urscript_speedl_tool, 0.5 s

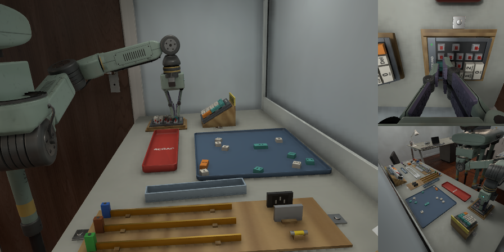R -66 239 983, 1 100 2, -100 1 -1, 6. Base. Camera 288, -2 29 96, 100 6 0

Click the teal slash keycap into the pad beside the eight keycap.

speedl(in_tool([0.032, -0.010, -0.061, -0.01, 0.00, 0.00]), a=5)
rq_move(201)
set_base([0.000, 0.000, 0.000])
